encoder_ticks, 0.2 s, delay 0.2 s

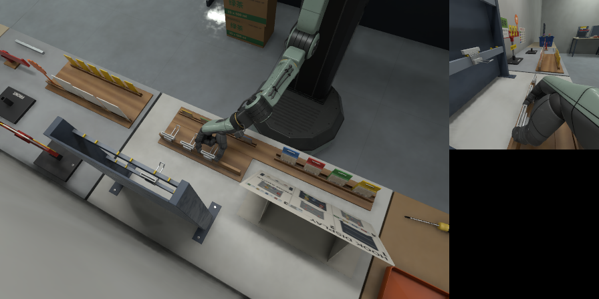R joints -1 13 88 -40 -68 104, 713 -109 68, 60 2 -80, 6 -100 2, 33, tips 19 20 149, 19 91 150, 8 52 86, -13 49 76. Torso joints 608. Base. Camera 972 217 997, -30 -28 -91, -53 85 -8
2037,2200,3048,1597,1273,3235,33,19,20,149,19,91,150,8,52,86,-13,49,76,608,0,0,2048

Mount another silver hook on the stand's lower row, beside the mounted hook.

2037,2204,3087,1607,1240,3206,18,21,40,146,22,71,147,8,52,79,-13,50,71,608,0,0,2048
